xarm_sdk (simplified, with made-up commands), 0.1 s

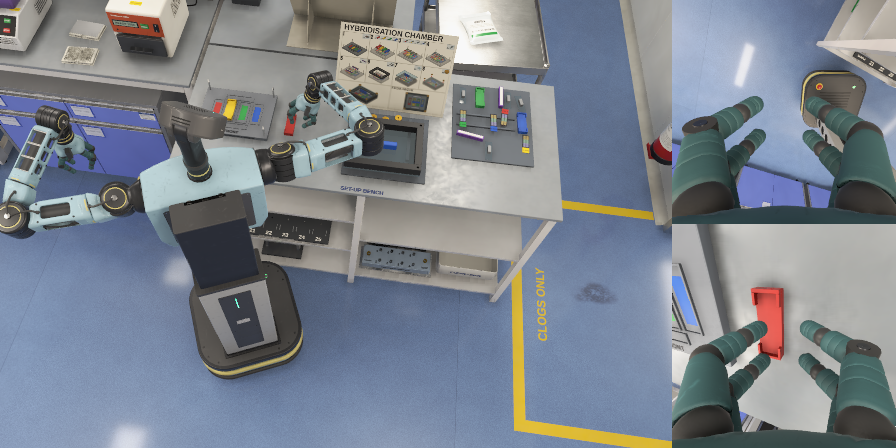R 419 -370 48, 14 32 -94, -37 -86 -35, 29, tips 19 -23 131, 19 22 131, -19 23 131, -19 -22 131. L 338 369 161, 0 0 -100, 0 -100 0, 38, tips 19 27 131, 19 -27 131, -19 -27 131, -19 27 131. Base. Camera -875 -74 1660, 46 -16 -88, -29 -96 3
right.set_servo_cartesian([419.4, -369.7, 47.9, -159.5, -0.2, -23.4])
right.set_gripper_position(220)
right.move_thumb(18.6, -22.7, 131.0)
right.move_index(18.6, 22.5, 131.0)
right.move_middle(-18.6, 22.9, 130.6)
right.move_ring(-18.6, -22.0, 130.8)
left.set_servo_cartesian([338.5, 369.0, 161.4, -179.9, 0.1, 0.0])
left.set_gripper_position(287)
left.move_thumb(18.6, 27.2, 131.4)
left.move_index(18.6, -26.7, 131.3)
left.move_middle(-18.6, -26.7, 131.3)
left.move_ring(-18.6, 27.5, 130.6)
base.move(0.0, 0.0, 0.0)

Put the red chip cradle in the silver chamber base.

right.set_servo_cartesian([422.6, -365.0, 52.8, -170.9, 0.1, -23.4])
right.set_gripper_position(222)
right.move_index(18.6, 22.2, 130.9)
right.move_middle(-18.6, 23.0, 130.6)
right.move_ring(-18.6, -22.2, 130.8)
left.set_servo_cartesian([338.4, 368.9, 161.4, -179.9, 0.0, 0.0])
left.set_gripper_position(282)
left.move_index(18.6, -27.3, 131.0)
left.move_middle(-18.6, -27.3, 131.0)
left.move_ring(-18.6, 27.7, 130.6)
base.move(-0.1, -0.1, 0.0)
